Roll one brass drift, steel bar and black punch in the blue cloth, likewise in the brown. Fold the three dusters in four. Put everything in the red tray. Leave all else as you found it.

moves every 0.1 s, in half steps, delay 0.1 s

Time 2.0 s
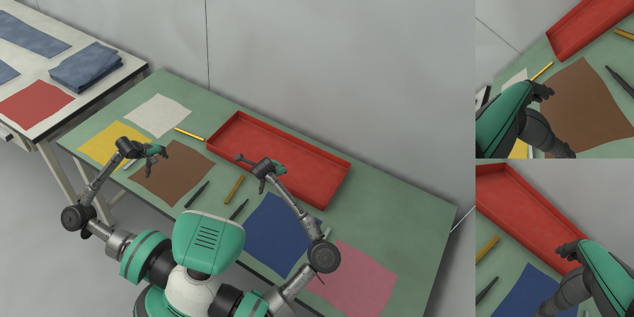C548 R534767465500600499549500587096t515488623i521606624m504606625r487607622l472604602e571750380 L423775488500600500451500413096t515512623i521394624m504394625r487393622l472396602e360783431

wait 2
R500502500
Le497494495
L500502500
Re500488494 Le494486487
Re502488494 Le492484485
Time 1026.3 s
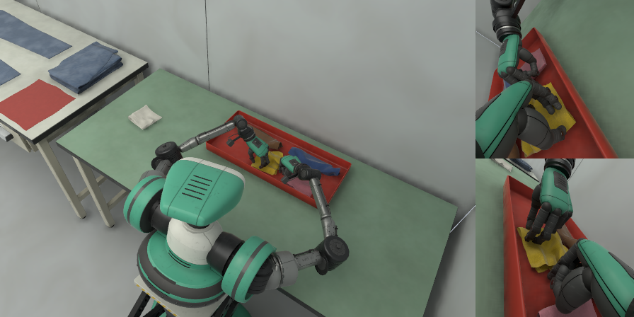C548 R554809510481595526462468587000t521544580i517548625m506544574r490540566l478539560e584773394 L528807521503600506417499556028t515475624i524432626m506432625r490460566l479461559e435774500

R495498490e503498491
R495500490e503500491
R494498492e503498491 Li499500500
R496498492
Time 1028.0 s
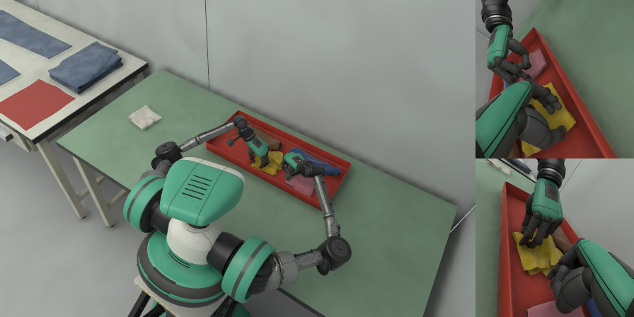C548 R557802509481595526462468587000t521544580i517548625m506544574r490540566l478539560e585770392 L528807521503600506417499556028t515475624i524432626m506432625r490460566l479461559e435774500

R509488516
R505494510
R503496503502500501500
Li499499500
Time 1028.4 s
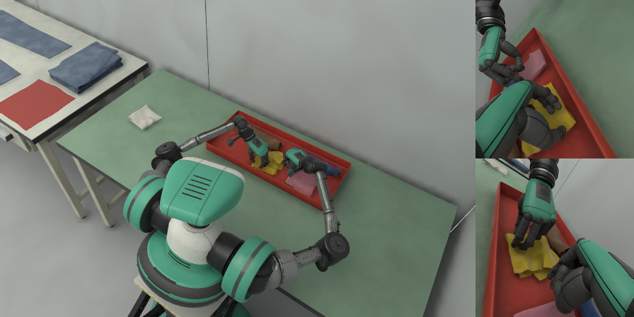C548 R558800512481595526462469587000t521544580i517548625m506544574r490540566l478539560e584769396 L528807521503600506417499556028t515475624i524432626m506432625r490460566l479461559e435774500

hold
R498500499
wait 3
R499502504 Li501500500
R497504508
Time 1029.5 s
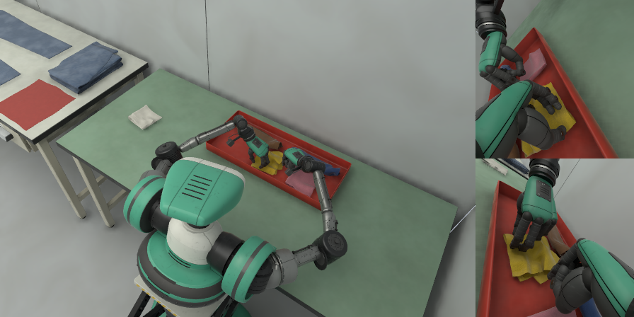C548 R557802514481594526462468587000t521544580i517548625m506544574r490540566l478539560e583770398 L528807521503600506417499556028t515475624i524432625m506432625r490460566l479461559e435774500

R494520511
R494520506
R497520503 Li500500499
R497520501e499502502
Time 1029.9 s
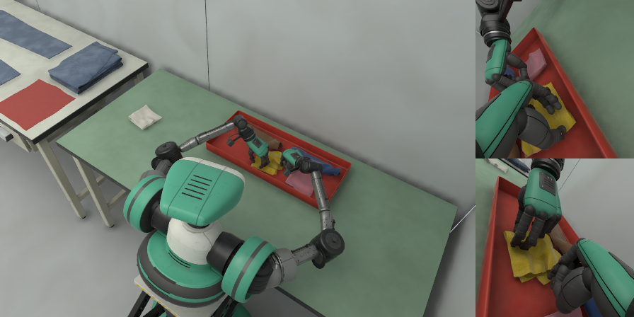C548 R556806516481594526462468587000t521544580i517548625m506544574r490540566l478539560e581772400 L528807521503600506417499556028t515475624i524432625m506432625r490460566l479461559e435774500

R497518501
R500512500 Li500500501
hold
R500502500
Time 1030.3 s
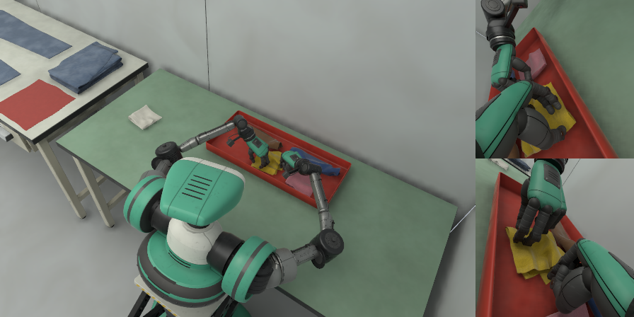C548 R556809517481594527462468587000t521544580i517548625m506544574r490540566l478539560e581773400 L528807521503600506417499556028t515475624i524432625m506432625r490460566l479461559e435774500

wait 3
R499502497
R497502495
R496502492
R495502490
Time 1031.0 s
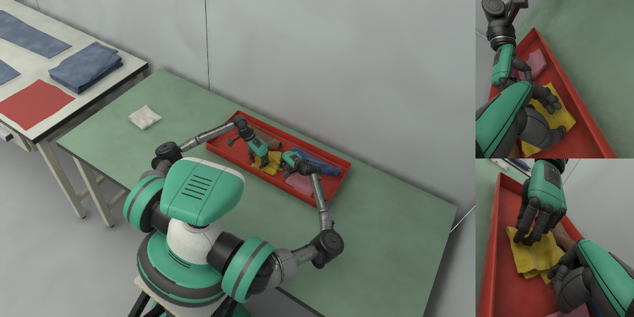C548 R556809516481594527462468587000t521544580i517549625m506544574r490540566l478539560e581773400 L528807521503600506417499556028t515475624i524432626m506432625r490460566l479461559e435774500

R495500490
R495500490 Li499499500
R495502490i500498499
R494502487i500497499
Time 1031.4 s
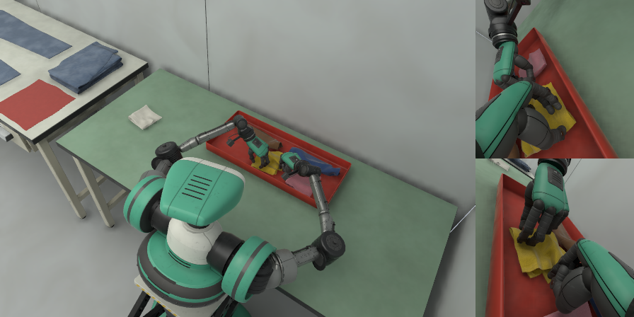C548 R555809515481594527462468587000t521544580i517550625m506544574r490540566l478539560e582773398 L528807521503600506417499556028t515475624i524432626m506432625r490460566l479461559e435774500

R494502487
R496500488i501497499
R495500490 Li501500499
R495502490i501497499
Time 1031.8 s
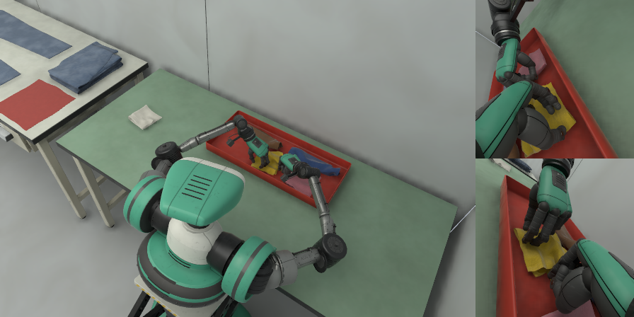C548 R554809512481594527462468587000t521544580i517549625m506544574r490540566l478539560e583773396 L528807521503600506417499556028t515475624i523432625m506432625r490460566l479461559e435774500

R495502490
R496500488 Li500500501
R494500487i500497499
R493500489
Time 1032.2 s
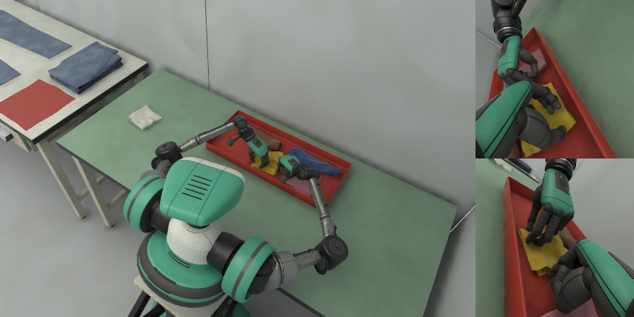C548 R553809510481594527462468587000t521544580i518548625m506544574r490540566l478539560e584773394 L528807521503600506417499556028t515475624i524431625m506432625r490460566l479461559e435774500

R496500492
R497500495
Ri500499500
hold
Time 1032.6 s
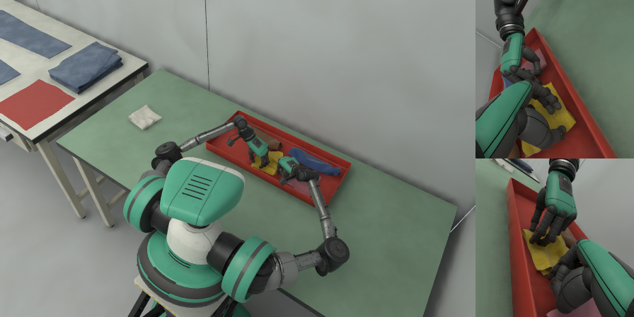C548 R552809509481594527462468587000t521544580i517547624m506544574r490540566l478539560e584773392 L528807521503600506417499556028t515475624i524432626m506432625r490460566l479461559e435774500

hold
R503492499i500501500 L500494500
R505482497 L500488500
R508468496 L498478499
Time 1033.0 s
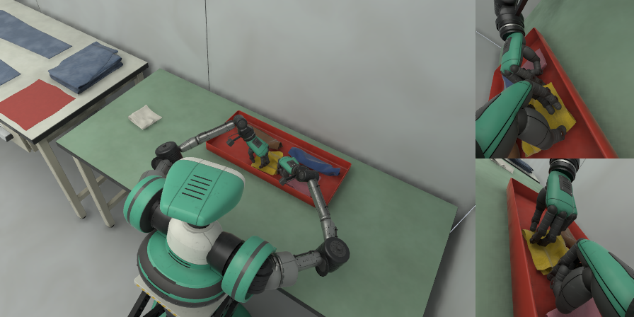C548 R552809508481594526462468587000t521544580i518546624m506544574r490540566l478539560e584773392 L528806521503600506417499556028t515475624i524432626m506432625r490460566l479461559e435774500

R506460494 L498472499
R508448490 L496466501
R511440487e511468493 L496462501
R512436483 L494460504
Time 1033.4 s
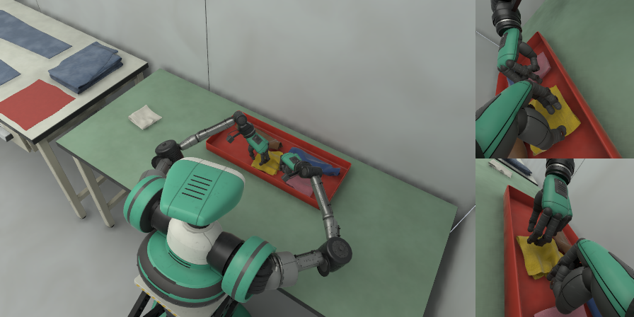C548 R554800507480594527462468587000t521544580i518545624m506544574r490540566l478539560e585770391 L528800521503600506417499556028t515475624i524432626m506432625r490460566l479461559e435772501

R507438479 L492460506
R501444479498498499500 L489460507
R498452480 L486460510
R492462480496494494500 L484462511
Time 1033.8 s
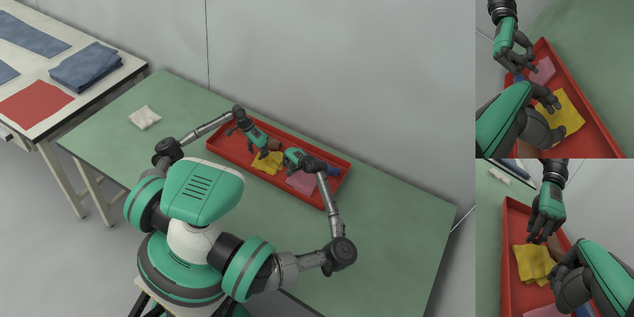C548 R555788503481595526461468587000t521544580i518545624m506544574r490540566l478539560e588764389 L526792523503600506417500556028t515475624i524432626m506432625r490460566l479461559e435769501

R489468482493490489500 L484464511
R486470480490488486500 L482466511
R482474477490488486500 L480470510
R481476475490488486500 L476472509
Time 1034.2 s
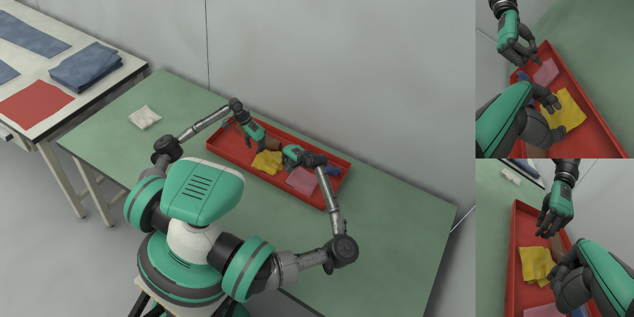C548 R553782499486597520454476585000t521544580i518545624m506544574r490540566l478539560e588760389 L523785525503600506417500556028t515475624i524432626m506432625r490460566l479461559e434766502

R480478472492488487500 L473472506
R478478471492488487500 L469474504
R477480469490488486500 L468476502
R475484466490488486500 L465476503
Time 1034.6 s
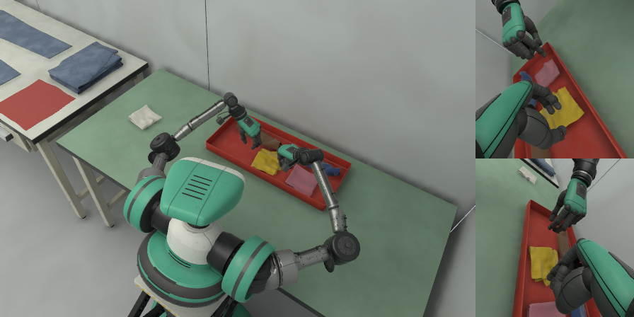C548 R549777493494599514445486582000t521544580i518545624m506544574r490540566l478539560e588756390 L517780526504600506417500556028t515475624i524432626m506432625r490460566l479461559e431764503

R474488466489488488500e500478500 L464478500
R475492468491488489500e501480498 L464482500
R478494471493490489500 L468486500
R482498477494494492500 L477490501
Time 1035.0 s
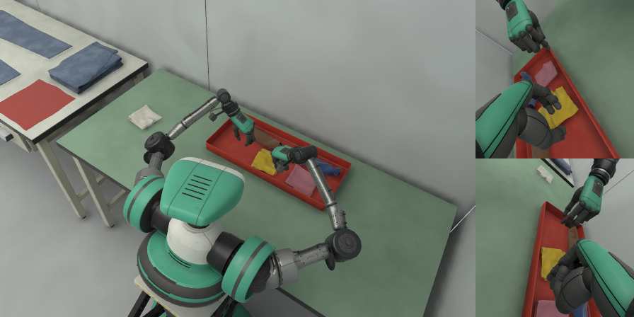C548 R545775486502600507437496578000t521544580i518545624m506544574r490540566l478539560e588752390 L510776527504600506417500556028t515475624i524432626m506432625r490460566l479461559e426763503

R489496484496496494500 L483492501
R494498492
R497500497 L496498499
hold
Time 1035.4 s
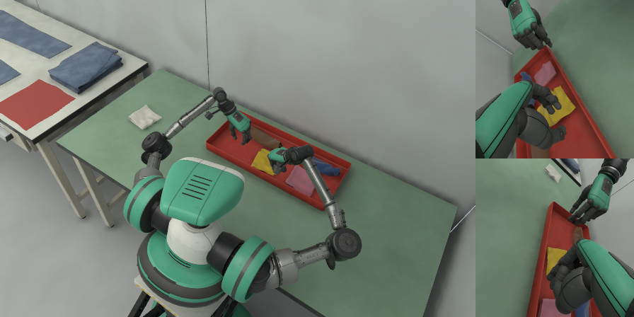C548 R543775483506600505435500576000t521544580i518545624m506544574r490540566l478539560e588751390 L507775527504600506417500556028t515475624i524432626m506432625r490460566l479461559e423763503

hold
hold
Rt500500508i499510503m500500504
Rt498492529i498528506m499505523
Rt496469543i503548503m499528544l501500500
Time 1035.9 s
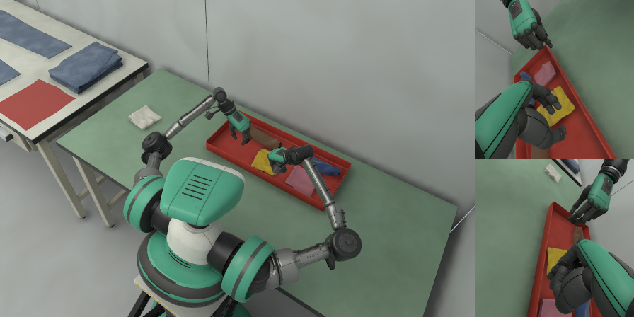C548 R543775483506600505435500576000t521544585i517551625m506543577r490540566l478539560e588751390 L507775527503600506417500556028t515475624i524432626m506432625r490460566l479461559e423763503

Rt495451533i504548498m499551543
Rt496454513i505530496m501554524
Ri505515496m502532505
Rt499489497m501515499
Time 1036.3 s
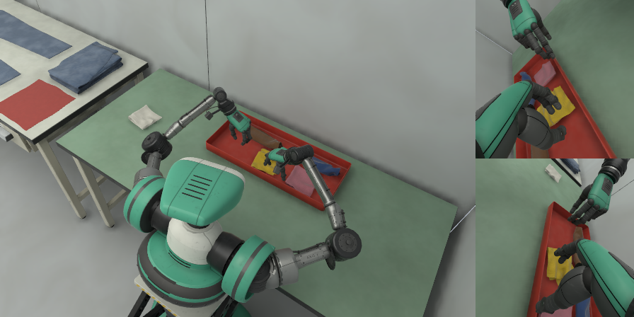C548 R543775483506600505435500576090t515495625i521602625m505597626r490540566l478539560e588751390 L507775527503600506417500556028t515475624i524432626m506432625r490460566l479461559e423763503

hold
hold
Rt500499500
R499488497e497508503 L498488499503500499500e503494497
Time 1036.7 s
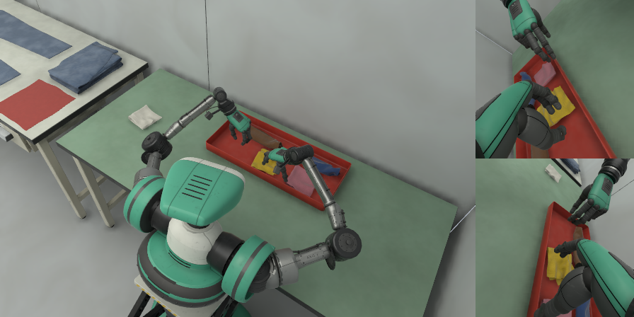C548 R543775483506600505435500576096t515488623i524606624m506606625r490540566l478539560e588751390 L507775527503600506417500556028t515475624i524432626m506432625r490460566l479461559e423763503

R499470497e489510507 L499470497e511488491
R497452497503500499500e482500509 L497450497e520476484
R499444496e478490509 L497442497e525466481
R499442497e475484511 L499440497e525460481
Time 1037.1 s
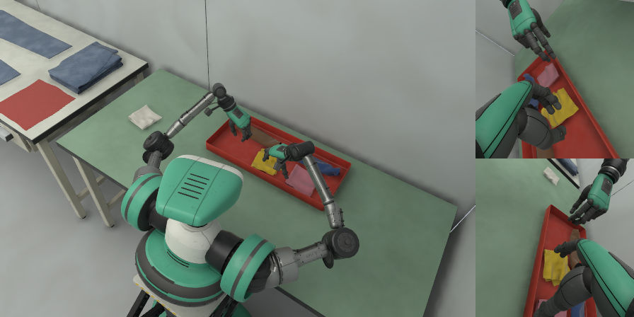C548 R542768483506600506435499576096t515488623i524606624m506606625r490540566l478539560e586752391 L507767526504600507417500556028t515475624i524432626m506432625r490460566l479461559e425761501

R500450500e476480509 L500450500e521460482
R501458503e477478505 L501460503e517460482
R502462501e478476503 L501464503e515460482
R500466500e477480505 L502464501e515462482
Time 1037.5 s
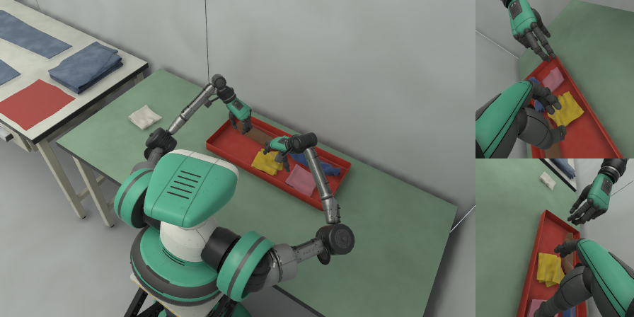C548 R542757483506600506435499576096t515488623i524606624m506606625r490540566l478539560e581748393 L506757526504600507417500556028t515475624i524432626m506432625r490460566l479461559e430752497

R502474501e476484502 L502474501e515468480
R501490503497500501500e479498506 Le514484484
Re488506504 L501500503
hold
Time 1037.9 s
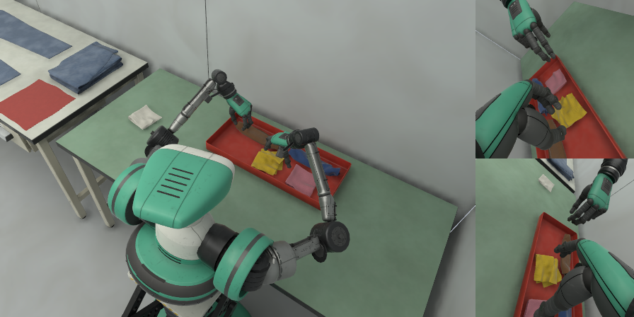C548 R542753483505600505435500576096t515488623i524606624m506606625r490540566l478539560e577745393 L507753526504600507417500556028t515475624i524432626m506432625r490460566l479461559e433746494

L501500503500500500500
R500496500
hold
L499496497500500500500 B500502500
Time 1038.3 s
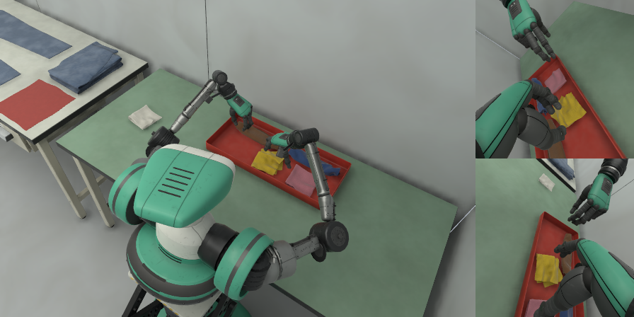C548 R543754484505600505435500576096t515488623i524606624m506606625r490540566l478539560e576746394 L507754527504600506417500556028t515475624i524432626m506432625r490460566l479461559e433746494

L498496499 B500507500
B500513500
B499520500
L495500503 B499526500
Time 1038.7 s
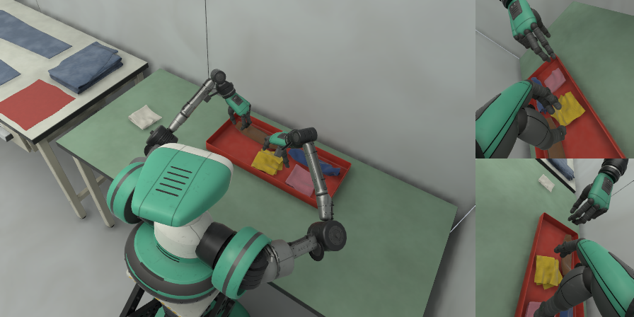C548 R540754485505600505435500576096t515488623i524606624m506606625r490540566l478539560e574746395 L505753528503600506417499556028t515475624i524432626m506432625r490460566l479461559e431746495

B499532500
B500537500
B499542500
B499547500
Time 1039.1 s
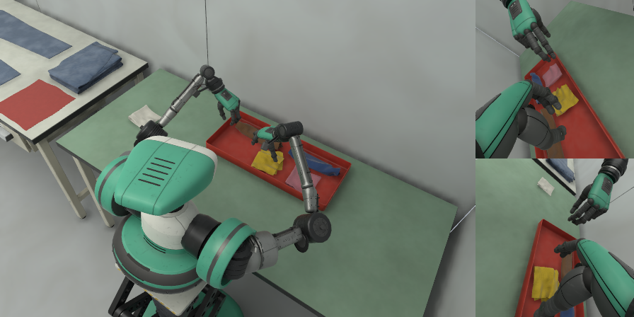C548 R529754492505600505435500576096t515488623i524606624m506606625r490540566l478539560e564746402 L493753536504600506417499556028t515475624i524432626m506432625r490460566l479461559e421746502

B499552500
B499556500
B499560500
B499563500
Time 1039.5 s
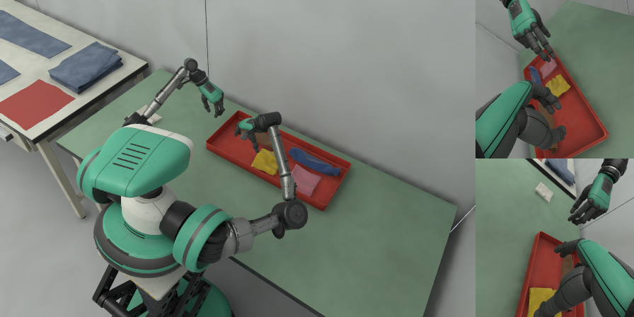C548 R511754504505600505435500576096t515488623i524606624m506606625r490540566l478539560e547746413 L475753548504600506417499556028t515475624i524432626m506432625r490460566l479461559e404746513

B499565500
B498567500
B498569500
B499571500
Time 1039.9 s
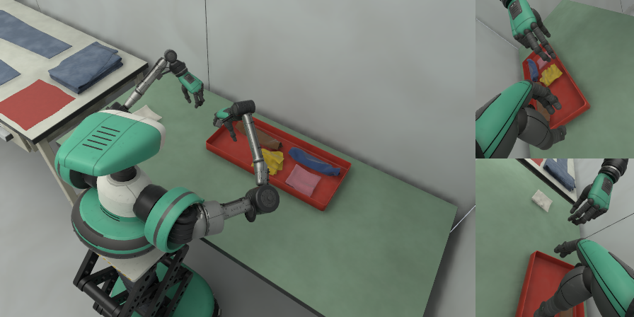C548 R488754519505600505435500576096t515488623i524606624m506606625r490540566l478539560e525746428 L453754562504600506417499556028t515475624i524432626m506432625r490460566l479461559e382746527

B499571501
B499571501
B498570500
B499568500
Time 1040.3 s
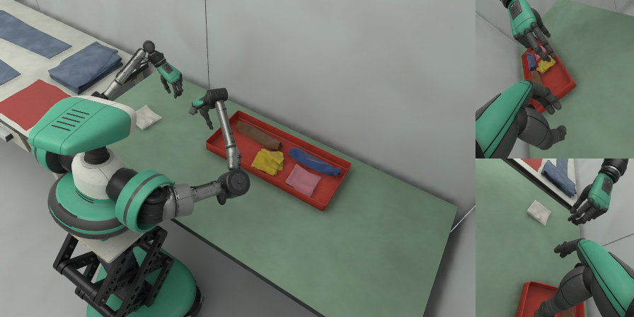C548 R464754536505600505435500576096t515488623i524606624m506606625r490540566l478539560e501746444 L428754579504600506417500556028t515475624i524432626m506432625r490460566l479461559e357746543

B498566500
B499564500
B499562500
B499559500
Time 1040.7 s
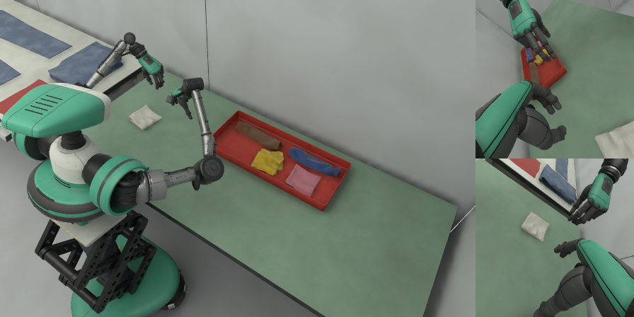C548 R441754550505600505435500576096t515488623i524606624m506606625r490540566l478539560e478746459 L406753593504600506417500556028t515475624i524432626m506432625r490460566l479461559e335746558

B499555500
B499550500
B499545500
B499541500
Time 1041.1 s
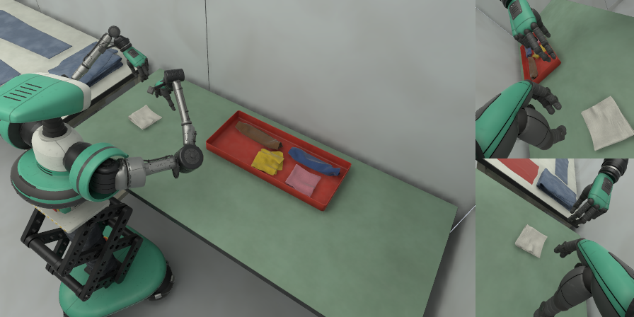C548 R423754562506600505435500576096t515488623i524606624m506606625r490540566l478539560e459746471 L387753606504600506417500556028t515475624i524432626m506432625r490460566l479461559e316746571

B499536500
B499530500
B499523500
B500517500
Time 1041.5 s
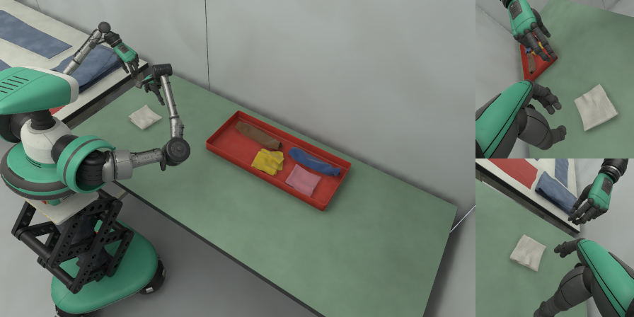C548 R411754570506600504435500576096t515488623i524606624m506606625r490540566l478539560e446746480 L375754613504600506417500556028t515475624i524432626m506432625r490460566l479461559e303746579

B500511500
hold
hold
hold
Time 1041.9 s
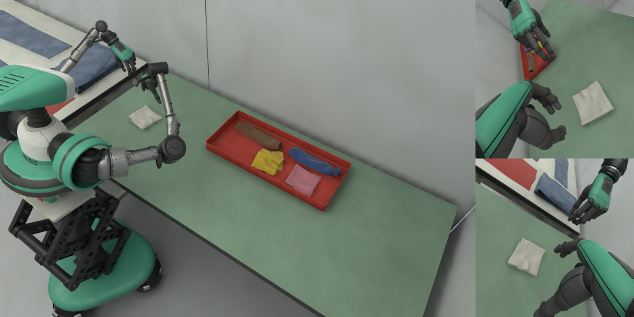C548 R408754572506600504435500576096t515488623i524606624m506606625r490540566l478539560e442746482 L372754615504600506417500556028t515475624i524432626m506432625r490460566l479461559e299746582

hold
hold
hold
R493502502t500505501i500491501m500494500 L502504501i500502499
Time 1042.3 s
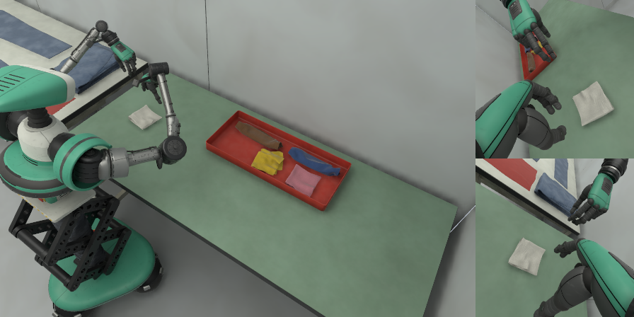C548 R408754572505600505435500576096t515488623i524606624m506606625r490540566l478539560e442746482 L373753615504600506417500556028t515475624i524432626m506432625r490460566l479461559e299746582

R488504504t500510501i500485501m500488500 L504508499t500496499i500504499m500502499r500500499
R480508510501498498500t500511501i500486501m500487501 L508514501t500499500i500501500m500501500r499500500
R474510514503496499500t500513500i500488500m500487500 L510518501497502501500t500497500i500501500m500501500r499500500
R466514518503496499500t500512500i500488500m500488500 L512524502t501492498i499504499m500504499r500500498l500500498
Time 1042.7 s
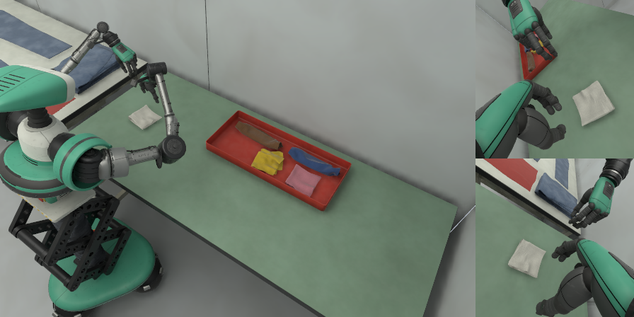C548 R406755573506600505434500576078t515499624i524591625m506593625r490540566l478539560e442746484 L374755615504600506417499556024t515473624i524434625m506433625r490460566l479461559e299747582

R463520521503496499500t500512500i500488500m500488500 L514528503497502501500t500501501i500499501m500499501r501500500l500500501
R459524522503494499500t500513500i500488500m500488500 L515530501i500497501
R459524522503494499500t500511500i500488500m500488500 L514532503500504500500
R459526522503494499500t500510500i500495500m500488500 L514534503498504499500
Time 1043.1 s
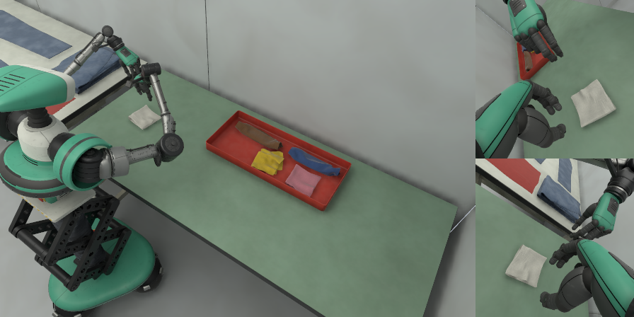C548 R398759578507600507432499573046t515515624i524575626m506577625r490540566l478539560e439748487 L377761615503600504418500558025t515473624i524433626m507433625r490460565l478461560e302748581

R461526521t500510500i500495500m500495500 L515534501497504501500
R463528521503496499500t500499500i500499500m501500500 L513534500
R462528519503494499500t501508499i499492499m500495499r500500499l501501499 L513532500499502502500
R465530518503494499500t500501500i500498500m500498500r500500501 L511532499497502501500
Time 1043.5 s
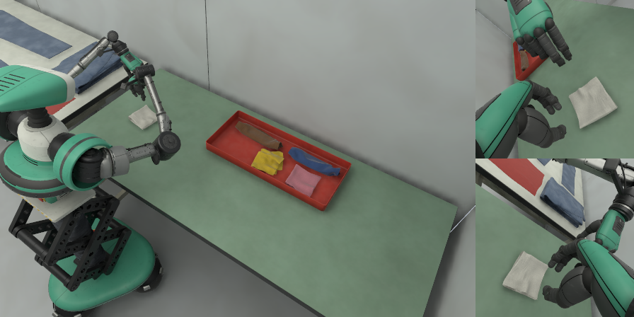C548 R390765582507599508429499571032t515522624i524569625m507570625r490540566l478539560e435750492 L379769616502600503420500560026t515473625i524432626m507432626r491460566l478461560e304749580

R465532518503494499500t501507499i500497499m500497499r499500500 L511534499
R468532519503496499500t501516496i499493498m500493498r500500498l500500498 L509536499498502499500
R469532517503496499500t500500501i500502500m500501500r500500501l500499500 L507536498499502502500
R471534516503496499500t499495501m500503501r500500501 L505534497500502500500
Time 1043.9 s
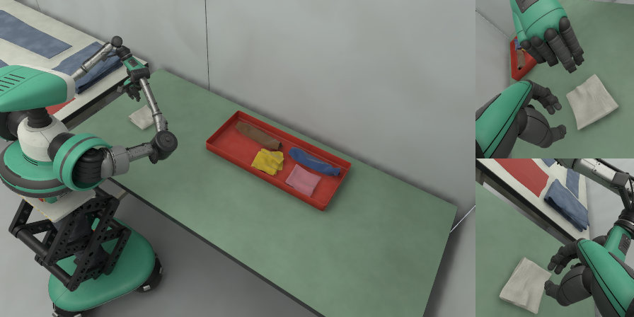C548 R383771586508599510427499568013t516535622i523562624m506563624r490540565l479539558e431753495 L381776616501600501421500561026t515473625i524432626m507432626r491460566l478461560e306751579

R471536516503494499500t499492502l500500501 L505532497
R474538514 L505534497
R475538517501496498500 L505536497
R477538518 L503536497
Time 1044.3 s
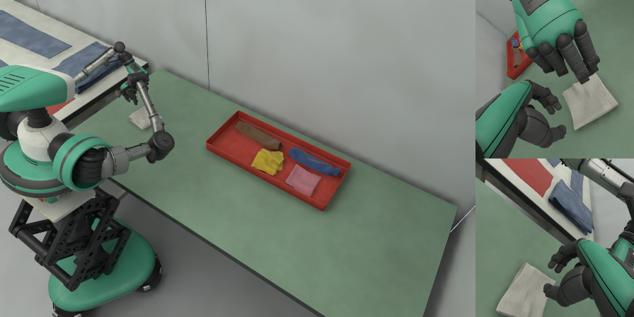C548 R378779589508599511425499566026t515527624i524567625m506567625r490540566l479539559e428755497 L382783615501600501421500561026t515473625i524432626m507432626r491460566l478461560e306754578

R477542518500496500500 L504536495
R480544516500496500500 L503534497
R482546515500496500500 L503534497
R484544516 L501534496
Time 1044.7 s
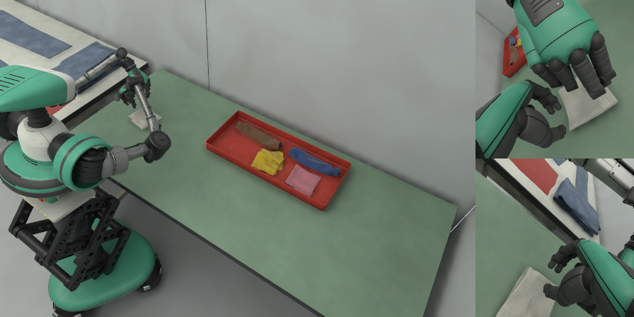C548 R373787593509599511423500564026t515526625i524567625m506567625r490540566l479539559e424758499 L383790615501600501421500561026t515473625i524432626m507432626r491460566l478461560e306757577

R484542516500496500500 L503534497
R489538513 L501528498
R490532509e490502505 L501524498
R496524507e494500504 L501516498
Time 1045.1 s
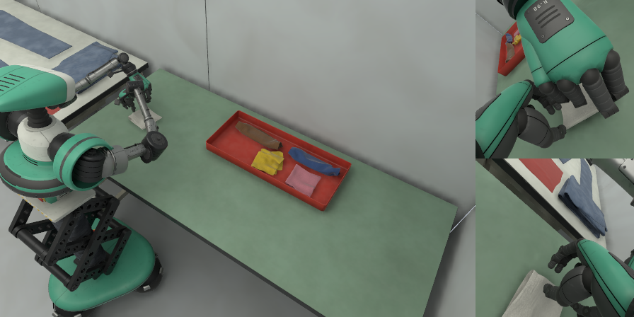C548 R371796596508599511422500562026t515526625i524567625m506567625r490540566l479539559e420761501 L383797614501600501421500561026t515473625i524432626m507432626r491460566l478461560e306760576

R496516505500498500500 L501512498
R497510503
hold
hold
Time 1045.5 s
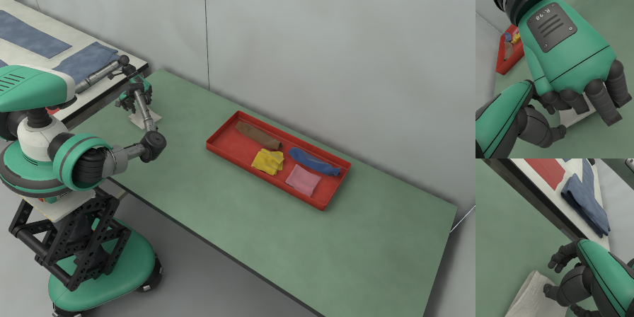C548 R370799597508599511421500561026t515526625i524567625m506567625r490540566l479539559e418761502 L383799614501600502421500561026t515473625i524432626m507432626r491460566l478461560e306761575

hold
R501504498 L500504500
R501508498 L500508500
R500514500 L498514499
R500518500 L499516497
